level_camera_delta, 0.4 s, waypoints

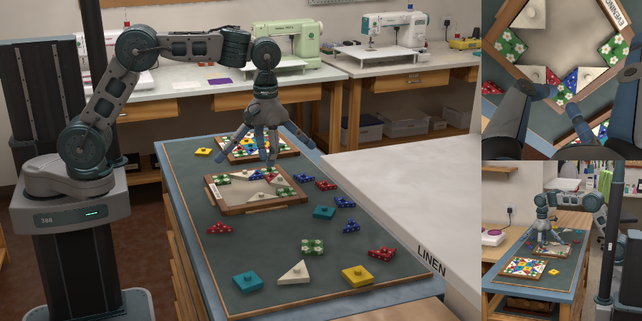R 48 479 1153, 0 100 0, -31 0 95, 26, tips 0 -22 157, 124 0 138, 0 22 157, -124 0 138. Base. Camera 547, -1 39 92, 100 4 0

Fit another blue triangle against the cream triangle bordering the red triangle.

R566499485500490500505t500497500i500500500m500503500r500500499 B500500500
